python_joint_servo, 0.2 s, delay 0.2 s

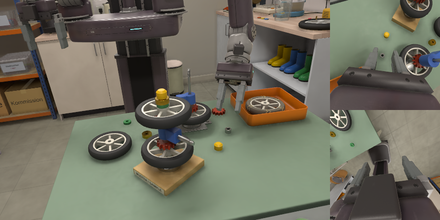R joints -7 6 18 123 0 33 7, 349 -155 261, 0 0 -100, 0 -100 0, 94. L joints 46 33 55 84 105 37 13, 424 373 76, 61 -21 -76, -32 -95 0, 40. Torso joints 781. Camera 1057 308 394, -88 -16 -45, -13 99 -9
right.servo_j([-0.113, 0.102, 0.320, 2.142, -0.002, 0.579, 0.115])
right.gripper.move(0.094)
left.servo_j([0.796, 0.574, 0.953, 1.460, 1.839, 0.652, 0.230])
left.gripper.move(0.040)
torso.move(0.781)

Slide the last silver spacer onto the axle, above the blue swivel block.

left.servo_j([0.744, 0.622, 1.021, 1.370, 2.033, 0.641, 0.173])
